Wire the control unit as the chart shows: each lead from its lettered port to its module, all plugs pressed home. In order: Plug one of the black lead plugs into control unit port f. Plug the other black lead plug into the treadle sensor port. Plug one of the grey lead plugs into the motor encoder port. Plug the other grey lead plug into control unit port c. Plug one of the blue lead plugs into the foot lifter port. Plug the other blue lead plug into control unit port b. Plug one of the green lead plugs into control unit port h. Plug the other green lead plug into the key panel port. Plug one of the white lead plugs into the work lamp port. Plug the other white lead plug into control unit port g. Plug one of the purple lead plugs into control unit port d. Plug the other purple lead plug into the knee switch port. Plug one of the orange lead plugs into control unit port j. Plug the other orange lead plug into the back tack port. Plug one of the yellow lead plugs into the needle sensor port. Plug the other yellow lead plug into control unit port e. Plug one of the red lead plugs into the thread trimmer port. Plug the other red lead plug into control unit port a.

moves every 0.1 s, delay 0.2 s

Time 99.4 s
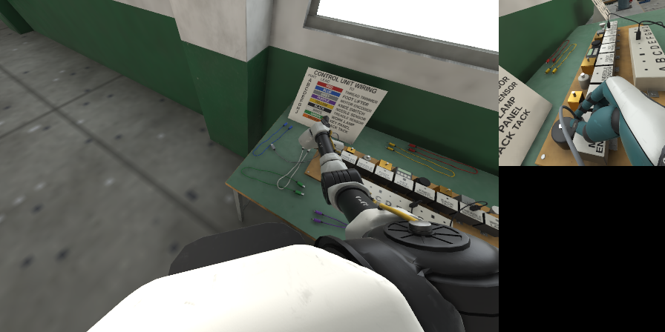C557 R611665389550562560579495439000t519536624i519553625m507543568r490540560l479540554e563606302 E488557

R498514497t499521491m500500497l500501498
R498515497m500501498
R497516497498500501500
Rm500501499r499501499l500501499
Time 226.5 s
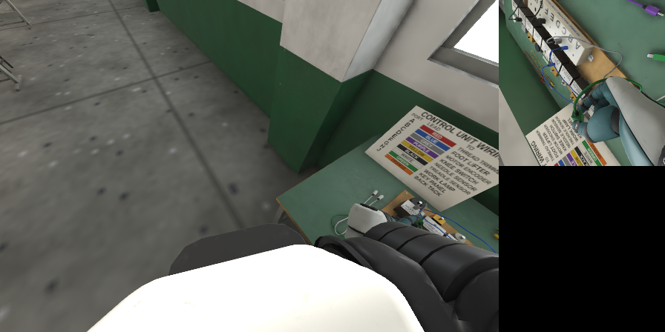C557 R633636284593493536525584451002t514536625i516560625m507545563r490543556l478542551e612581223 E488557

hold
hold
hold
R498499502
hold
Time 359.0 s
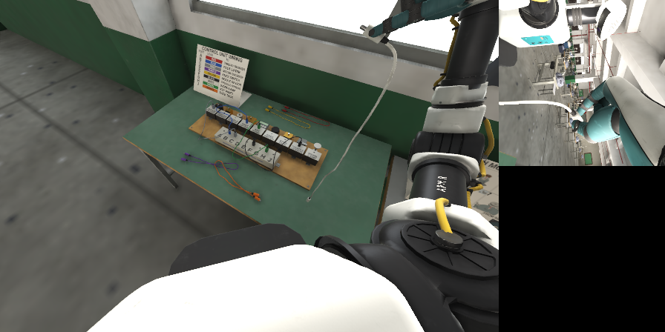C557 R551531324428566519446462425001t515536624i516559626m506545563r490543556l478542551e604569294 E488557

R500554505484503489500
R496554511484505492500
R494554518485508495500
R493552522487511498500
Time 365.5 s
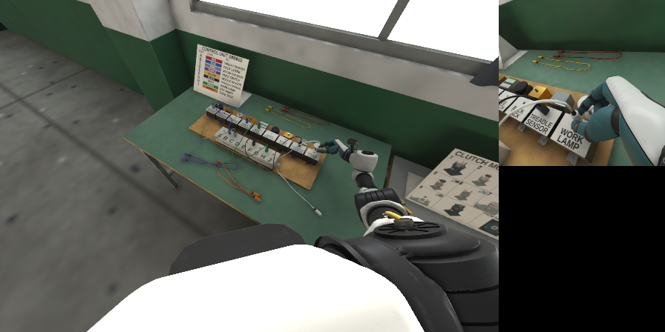C557 R589670384426562527538505592002t516535625i516559625m506545564r489542557l478542552e582607286 E488557

R498501499
R498501499
R498501499
hold
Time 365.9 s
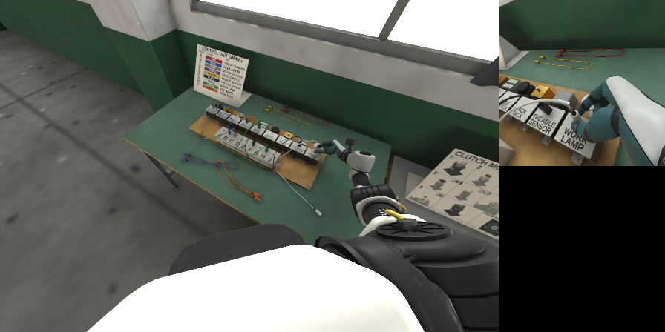C557 R588671385425561527538506592002t516535625i516559625m506545564r489542557l478542552e580607289 E488557

R499500498
hold
R498499498t500509497i501493498
Rt499510496i501491497
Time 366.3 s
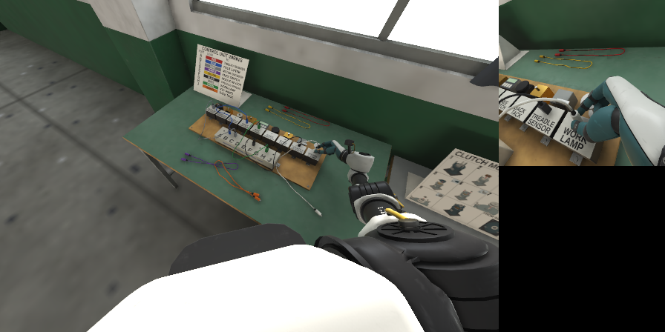C557 R588672385425561527538506592002t516535625i516559625m506545564r489542557l478542552e579606291 E488557

Rt499512496i501489497r500500499
Rt500513496i502487496m500500499
Rt500514495i502486495r500501499
R498499498t501517494i503483494l500500499
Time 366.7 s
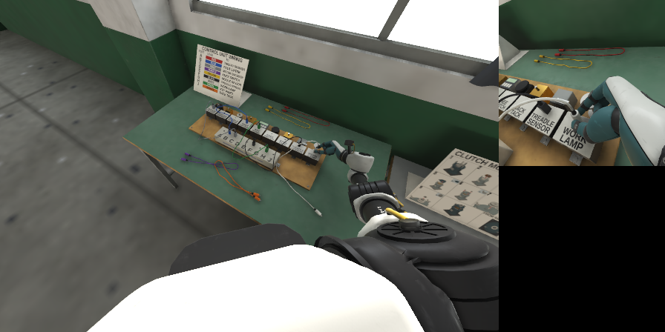C557 R588672385425561527538506592001t516536624i516559626m506545564r489542557l478542552e579606290 E488557

R498500498
hold
hold
hold
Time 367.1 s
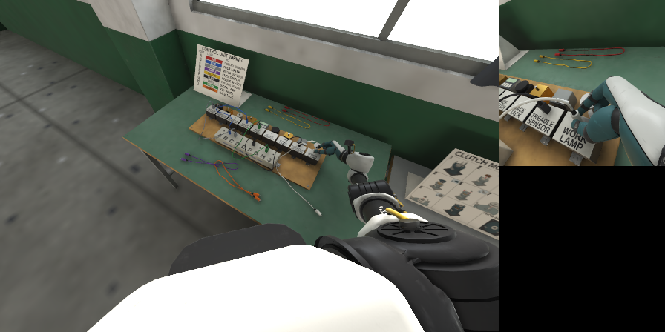C557 R588672385425561527538506592001t516536624i516559626m506545563r490543556l478542551e579606291 E488557

hold
R498500498
hold
R498501497
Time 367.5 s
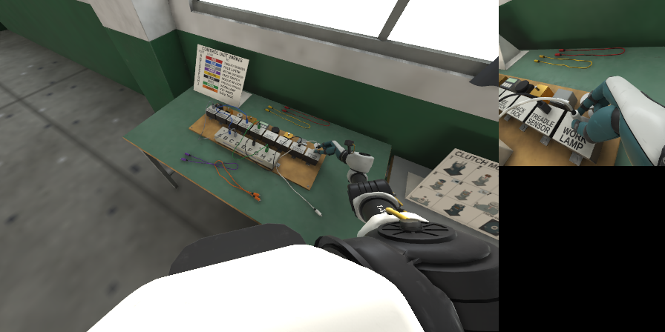C557 R588672385425561527538506592001t516536624i516559626m506545563r490543556l478542551e579606291 E488557

R498502497
hold
R497503498
R497504498
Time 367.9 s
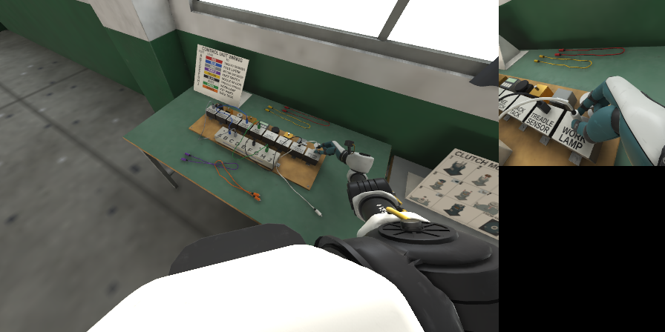C557 R588673385425560527538505592001t516536624i516559626m506545563r490543556l478542551e578605293 E488557

R497504497e493488519
Rt498516494e495492513
R496503497
hold
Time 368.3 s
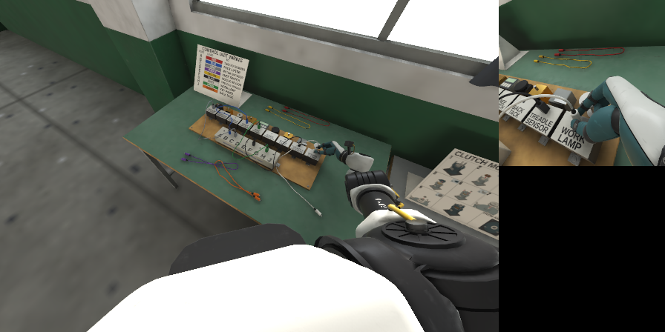C557 R588673385425560527538505592001t517536624i516558626m506545563r490543556l478542551e577602298 E488557

hold
hold
R498501497t498508497i501492497e501502498
R499499498t500499500i500499500e503503496
R499498498t500498500i500502500e503504494
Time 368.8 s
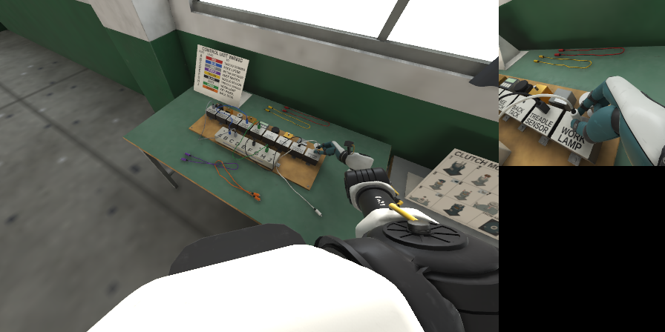C557 R588673385425560527538505592001t517536624i516558626m506545563r490543556l478542551e577601298 E488557

Rt500496500i500504500e503504494
Rt499495500i499507500m500500502r500499502l500499501
R499496498t498494500m500501504r500498505l501497503
R499490499503500499500t498497500i499503500m500499504r500499504l501498505
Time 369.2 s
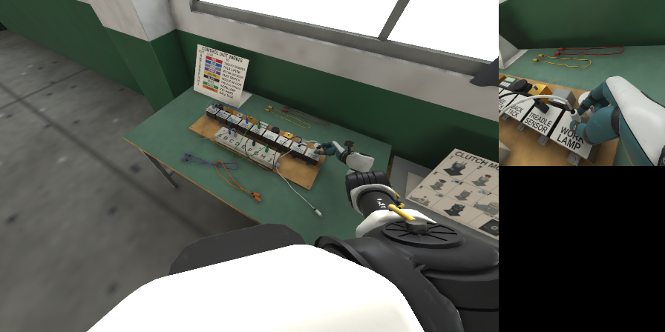C557 R588674385425561527538506592006t517532624i516561626m506545563r490543556l478542551e577603295 E488557

R498485498506500498500m500498507r501497504
R496482496507500498500m500499506r501498504
R496482496507500498500m500501504l500501503
R497487498m500500502r500500502
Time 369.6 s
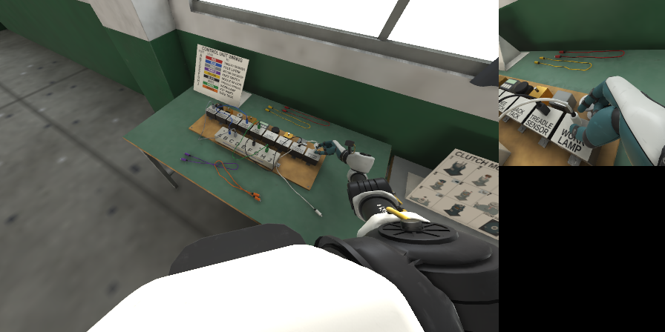C557 R588671385426561529537501593012t516528624i515566626m506543569r490540561l478539555e581608286 E488557

Rm500500502r499500502l500500502
Rr499501502l501499502
Rm500500502l500500501
Rl500500501
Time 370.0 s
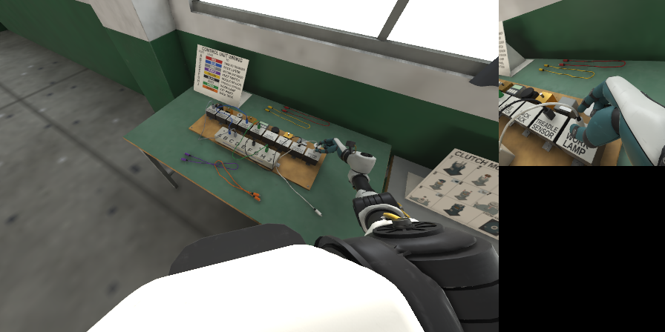C557 R588667385427560532537496593012t515528624i515566626m507544573r490540565l478540558e582609282 E488557

R499499500t499505500i500494500
R499500502
R498500502t500505500i501494500
Rt500504500i501494500
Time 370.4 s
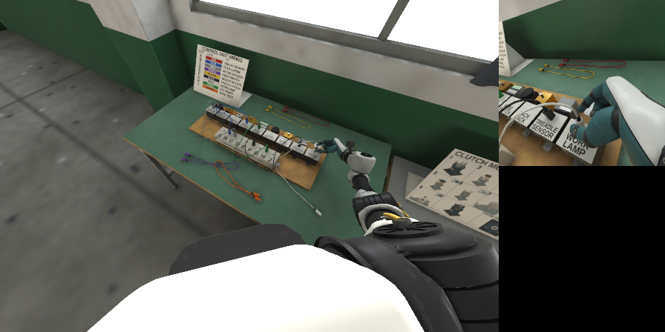C557 R588667385427560532538496593008t515530624i515563626m507544574r490540566l478540559e581609284 E488557

Rt500504500i501494500
R499497499t500499500i500494500
Rt500501500i501494500
Rt500507498i501493497m500500499
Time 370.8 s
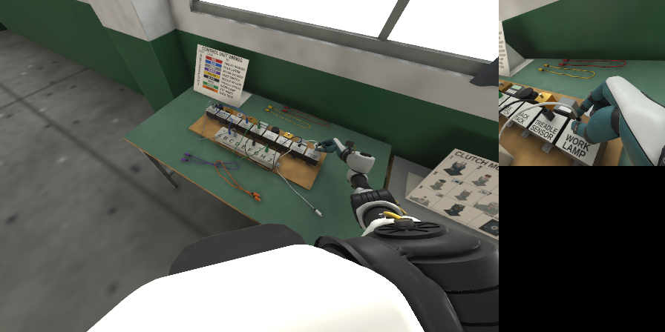C557 R587668386427560532537496593001t515534625i516557626m507544574r490540566l478540559e581609285 E488557

Rt501512496i502491496m500500497r500500497l501500497
Rt501514496i502490496
Rt501515496i502490496m500500497r500500497
Ri501490496m500500497r500500497l501501498
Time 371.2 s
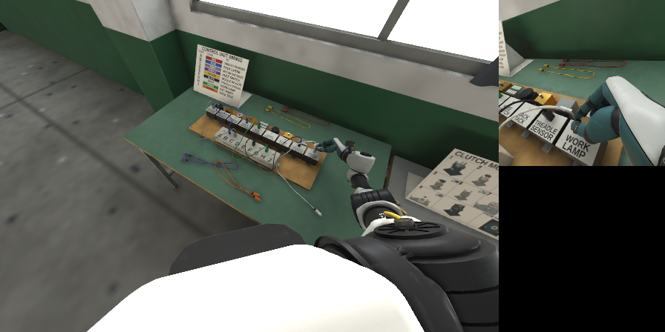C557 R587668386427560532537496593000t515534625i517551625m507544572r490540564l479540558e581609285 E488557

Rt501516496i501490496m500500497l501501498
R499499499
R498501498t501517496m500500497r500501497l500500498
R497504498t501519495i502489496m500500497l500500498
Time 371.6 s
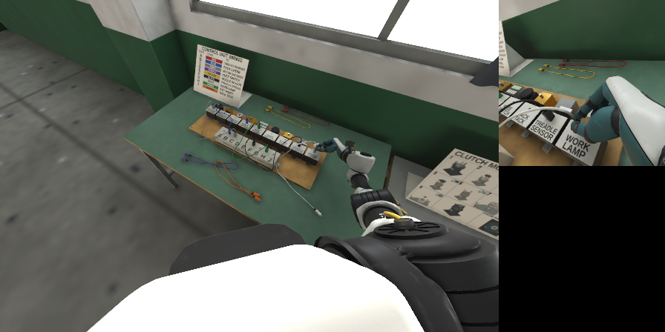C557 R588668386427560532537496593000t515533625i517550625m507544569r490540561l479541555e581609285 E488557

R497507497t500521494i502486495m500500497r500501497l500500498
R498509497t500523492i503484493m500500497r500501498l500501498
R498510497t499524492i503482492r500501498
R498511497t497517495i502488496m500501499r500501499
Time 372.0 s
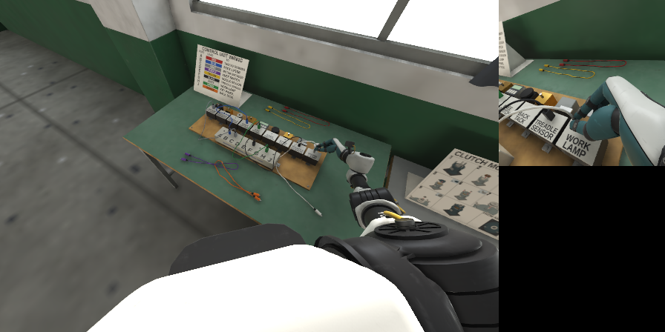C557 R588669386427560533537495593000t519535626i517549625m507544565r490541558l479541553e580608287 E488557

R497513496t496513496i501491497m500500502r500500501l500499501
R497513496t496513496i501491497m500500503r500500503l501499502
R497514496m500500504r500499503l501499503
R496515496m500500503r500500503
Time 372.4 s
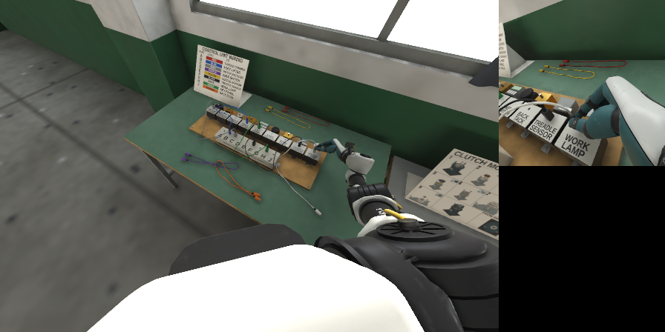C557 R588669387426559533538494593000t520537626i517551625m507544566r490542558l478541553e579607291 E488557

R496515495
R496515495498500499500
hold
R495515495
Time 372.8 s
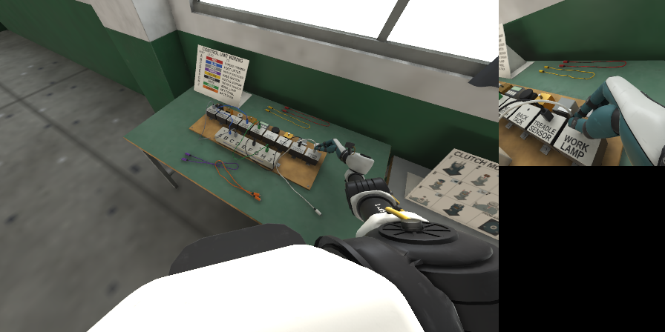C557 R589669388426558534538494593000t522537626i517550625m507544568r490542561l479540555e578605295 E488557

hold
hold
hold
R495515494
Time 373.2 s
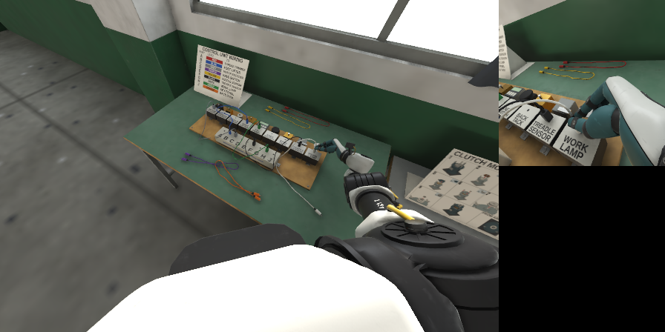C557 R589669388426558534538494592000t522537626i517550625m507544568r490542561l479540555e577603297 E488557

R495516494
hold
R494516493
hold
hold
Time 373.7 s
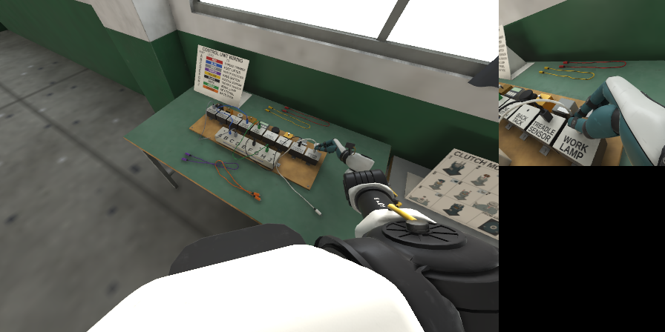C557 R589669388426558534538494592000t522537626i517550625m507544568r490542561l479540555e577602299 E488557

R496511495t495509497i501493497m500500501l500500501e503513483
R496504495t498503499i500498499m500500501l500500501e510520470
R495501494498500499500t500499500i500501501m500500499l500500499
R495501495t500498500i499504501m500500499l500500499
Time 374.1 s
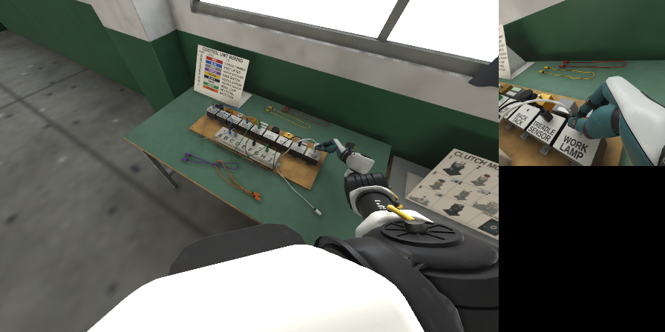C557 R589669387426559533538495593000t522536626i518550625m507544569r490542561l479540556e579606292 E488557

R496501497t500496499i499506501
R496500498t497486499i498518500m500500503r500500502l500500502
R497500497t494488499i497521499m500500504l501499503
Rt494496499i497518498m500500505l501498503
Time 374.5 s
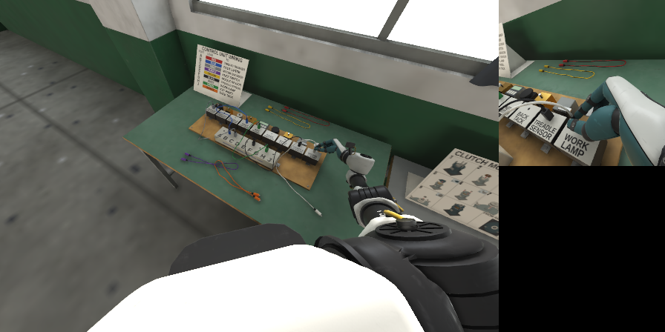C557 R588669386426559533538495593005t522530625i517556626m507544569r490542561l478540555e580608287 E488557

R501496498i499503499m500500502r500500502l500499503
R502495497t498504500i500496501m500500502l500500502
R501495497
R499496498r500499501
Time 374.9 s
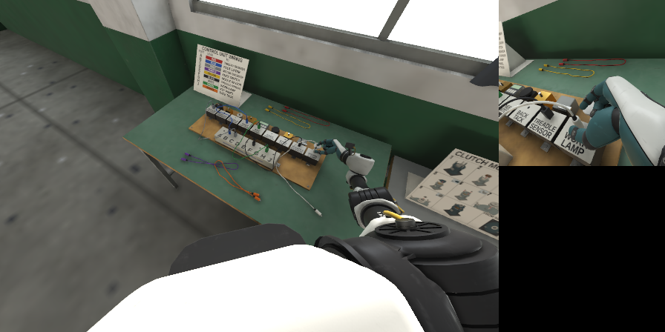C557 R588669385426559533538496593016t516526624i515570625m507544573r490542564l479539559e580608286 E488557

hold
Ri500499500r500499501
hold
hold
R499497499e502502499
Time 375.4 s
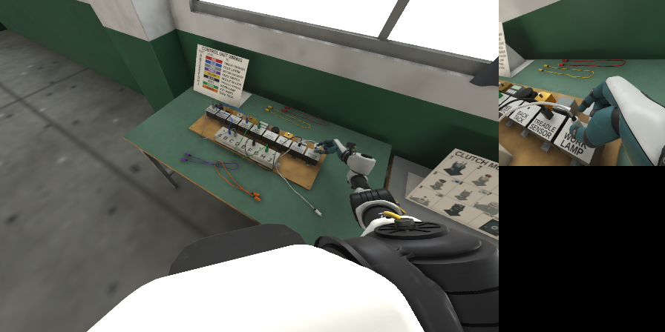C557 R588669385426559533538496593013t515527625i515567626m507544574r490540566l479539559e581609285 E488557

Re506508493
Re510514488
Re512517487
Re513517487
Re512515489
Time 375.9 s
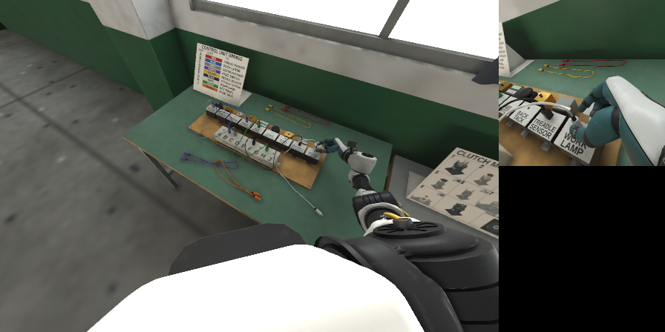C557 R588664385426559533538496593013t515527625i515567626m507544574r490540566l479539559e584609281 E488557

Re510513492
R499497499
Re503504499
hold
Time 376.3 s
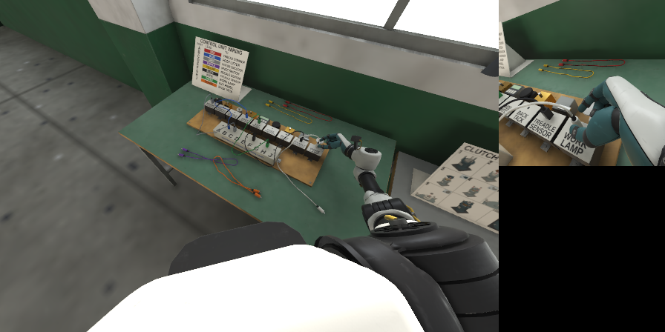C558 R588658384426559533538496593013t515527625i515567626m507544574r490540566l479539559e588609276 E488557

hold
hold
hold
hold
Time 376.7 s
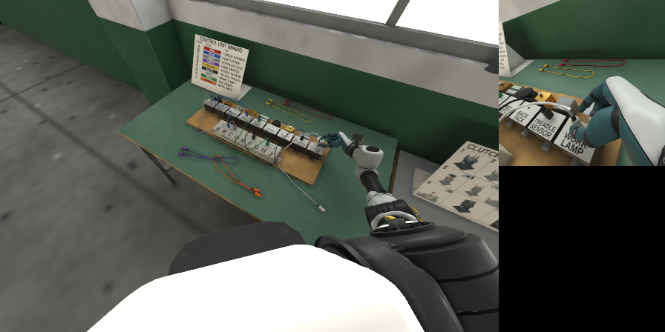C558 R588657384426559533538496593013t515527625i515567626m507544574r490540566l479539559e589608275 E488557

R495497500t500506500i501493500
R492495501
Rt500506500i501493500
Rt500506500i501493500
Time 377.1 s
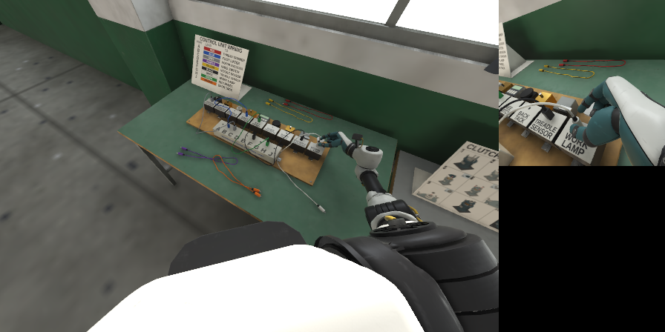C558 R587656384426559533538496593005t515532625i516561626m507544574r490540566l479539559e589608275 E488557

Rt500505500i501494500
Rt500506500i501493500
Rt500503499
Rt500508497i501491497m500500499
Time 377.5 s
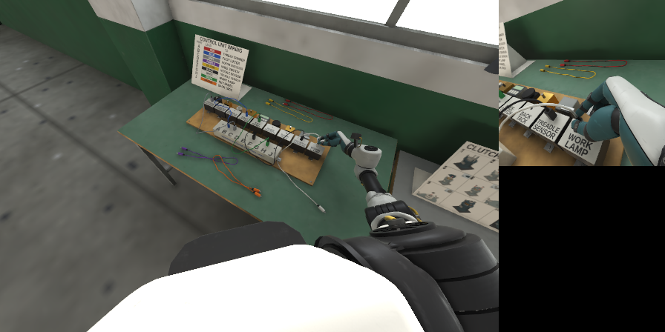C558 R587656384426559533538496593000t515536625i517556626m507544574r490540566l479539559e589608275 E488557

Rt501517494i503482493m500500497r500500497l500500497
Rt502523491i504477490l501500497
Rm500500497r500500497
Rm500500497r500500497l501501498
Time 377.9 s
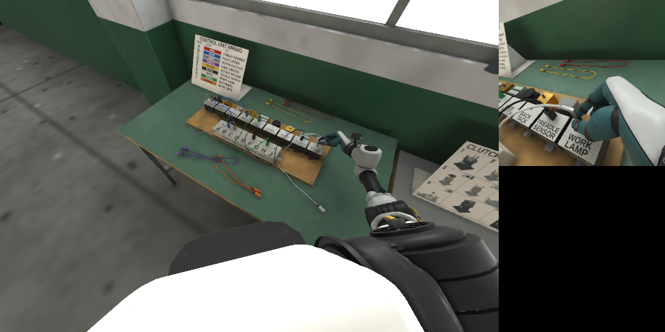C558 R587656384426559533538496593000t516537625i518554626m507544572r490540563l479539557e589608275 E488557

Rt502522492m500500497l500500498
R499500499t502519494i503482493m500500497r500500497l500500498
R500503499t501512496i502488496m500500497r500500497l500500498
R500506499t501513496i501486495m500500497l500501498
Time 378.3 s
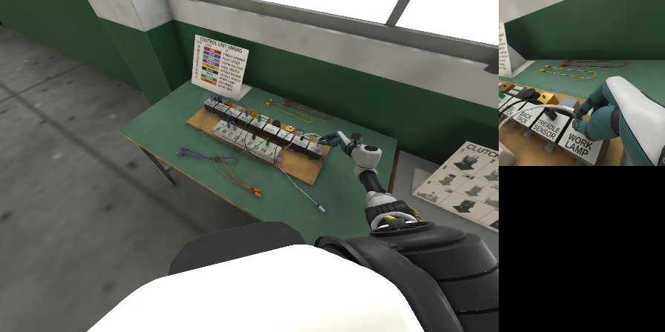C558 R587656385426559533538496593000t515538625i518554626m507544568r491540560l479539555e589608275 E488557

R501507498t500514495i499485494m500500497r499501498l500501498
R500510497t500516494i502482493m500500497r499501498l500501498
R499511498t499518493i502480492m500501498
R498511498t498520492i501478490r500501499l500501499
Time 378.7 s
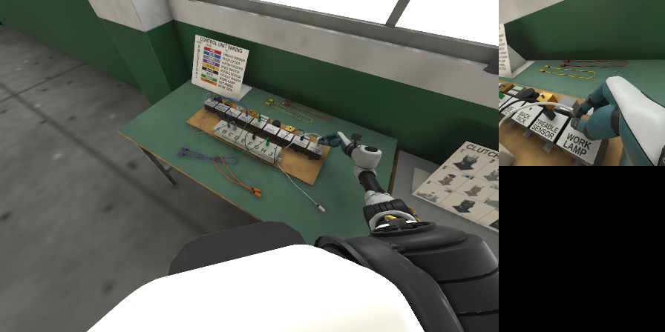C558 R588658385426558533538495593000t519538625i519554627m507544564r490541558l479541552e588608277 E488557

R499512498t497522491i499476489m500501499
R498513498t497523491i500475489r500502499
R498513498i503475489
R497513498
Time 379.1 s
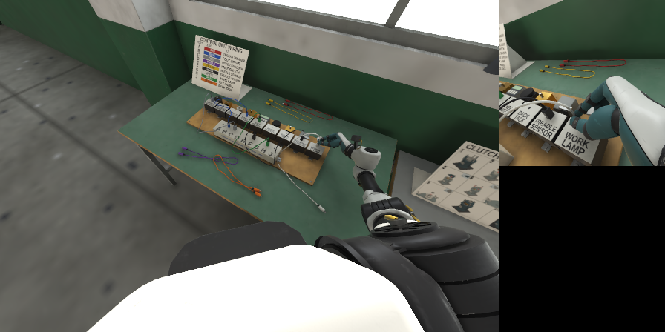C558 R588659385426558534538495592000t520539625i518554627m507545563r490542556l478542551e587609279 E488557

R497514498
R497515498
R497516497
R497516497
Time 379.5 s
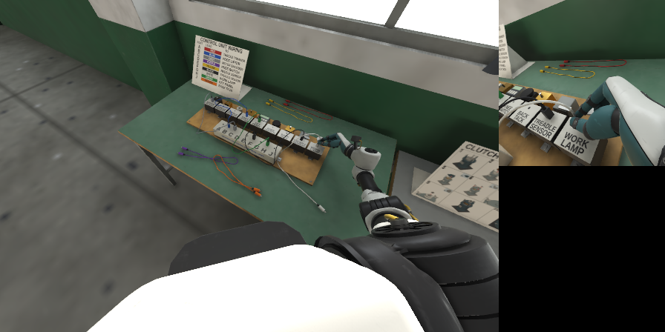C558 R588659386426557534537494593000t520538625i516554626m507545563r490543556l478542551e586609280 E488557

hold
hold
R497509497t498520492i504479491m500500501r500500501
R496502497t497508496i502492496m500499505r500498503l501499503
R497501498498500499500t496494499i499509500m500498510r500499505
